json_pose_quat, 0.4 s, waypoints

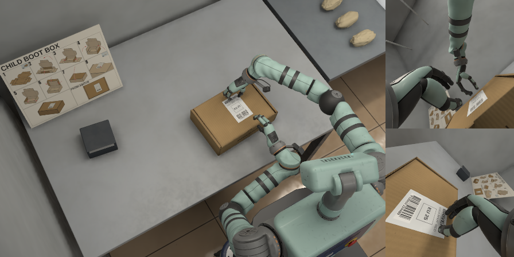R 634 -85 110, -1 -2 -100, 26 97 -2, 26, tips 12 20 105, 18 58 105, 3 59 105. L 476 -91 149, 85 7 -53, -53 -4 -85, 34, tips 13 -16 104, 18 -63 105, 3 -62 105. Base. Camera -23 543 1696, 35 -23 -91, -49 -87 3
{"right": {"position": [0.634, -0.085, 0.110], "rotation": [0.003, -0.131, -0.991, 0.008], "gripper": 0.026, "thumb": [0.012, 0.020, 0.105], "index": [0.018, 0.058, 0.105], "middle": [0.003, 0.059, 0.105]}, "left": {"position": [0.476, -0.091, 0.149], "rotation": [0.357, -0.643, 0.592, -0.328], "gripper": 0.034, "thumb": [0.013, -0.016, 0.104], "index": [0.018, -0.063, 0.105], "middle": [0.003, -0.062, 0.105]}, "base": [0.000, 0.000, 0.000]}

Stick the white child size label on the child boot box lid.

{"right": {"position": [0.621, -0.087, 0.090], "rotation": [0.005, -0.138, -0.990, 0.009], "gripper": 0.028, "middle": [0.004, 0.059, 0.106]}, "left": {"position": [0.473, -0.056, 0.160], "gripper": 0.053, "thumb": [0.013, -0.004, 0.104], "index": [0.018, -0.074, 0.105], "middle": [0.003, -0.075, 0.105]}}
